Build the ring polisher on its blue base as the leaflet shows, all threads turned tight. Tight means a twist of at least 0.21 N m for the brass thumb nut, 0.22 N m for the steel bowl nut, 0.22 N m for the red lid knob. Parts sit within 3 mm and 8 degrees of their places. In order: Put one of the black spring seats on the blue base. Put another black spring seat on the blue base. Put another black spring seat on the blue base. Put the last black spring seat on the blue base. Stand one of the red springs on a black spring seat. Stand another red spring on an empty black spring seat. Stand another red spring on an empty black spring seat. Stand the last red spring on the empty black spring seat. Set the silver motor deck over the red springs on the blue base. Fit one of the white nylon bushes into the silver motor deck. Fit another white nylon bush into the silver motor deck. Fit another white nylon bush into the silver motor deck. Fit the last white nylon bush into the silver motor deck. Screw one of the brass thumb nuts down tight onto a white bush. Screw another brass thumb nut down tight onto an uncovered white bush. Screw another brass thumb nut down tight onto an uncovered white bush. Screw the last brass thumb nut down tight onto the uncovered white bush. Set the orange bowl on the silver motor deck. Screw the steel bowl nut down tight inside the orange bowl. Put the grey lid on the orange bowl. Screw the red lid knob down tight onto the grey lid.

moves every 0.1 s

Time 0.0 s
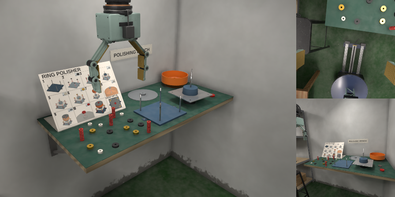C523 R473571448500600500575500567176e542405398

hold
B504500500
B515500500
B530500500
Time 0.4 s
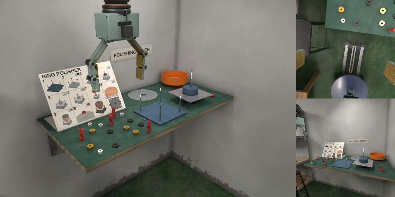C523 R470571451499600501575500567176e541405399

B543500499
B550500499
B553500500
B551500500
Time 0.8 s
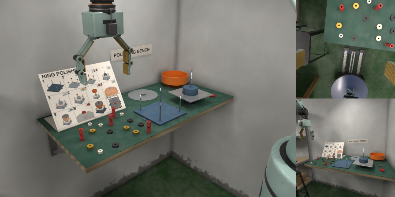C523 R455571468500600500575500566176e527405415

B544500500
B532500499
B518500500
hold
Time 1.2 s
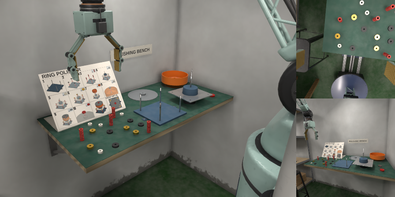C523 R447571477500600499575500566176e517406426

hold
hold
hold
hold
hold
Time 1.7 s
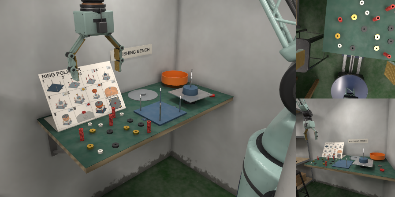C523 R448571476500600500575500566176e517405426

R501506500500500500460
R502513501500500500460
R505525501500500500460
R507536501
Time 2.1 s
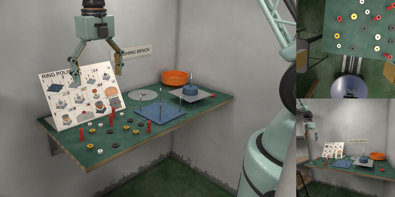C523 R449577477500600500575500566165e515408428

R508545502500500500460
R510549502500500500460
R511551503501500501460
R510551503501500501460
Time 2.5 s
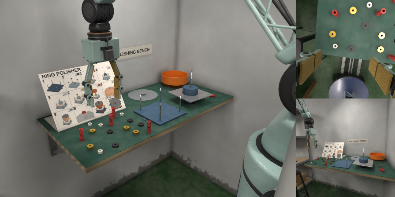C523 R453598478501600499575500566107e506417437

R510550502501500501460
R510551501501500500460
R511551501501500500468
R510550502
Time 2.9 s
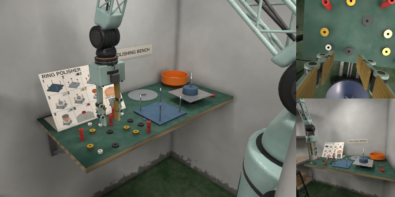C523 R457621478501600499575500567050e497430447

R510545502
R508539502
R505527501
R503516501
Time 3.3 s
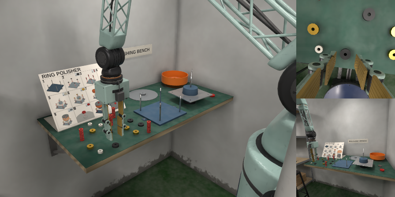C523 R461638479501600500575500566047e490442455

R502506500
hold
R500500500
hold
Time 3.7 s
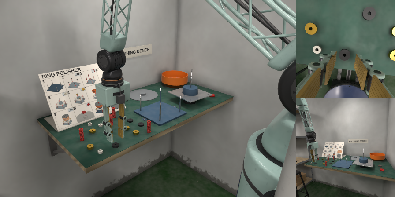C523 R461640479500600500575500566047e489443456

R500501500
R499504499
R498509499
R498516500
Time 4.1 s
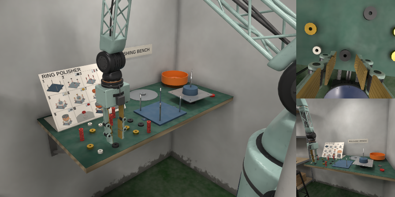C523 R461642479500600500575500566047e488445456

R499519500500500501500
R499516500
R500510500
hold
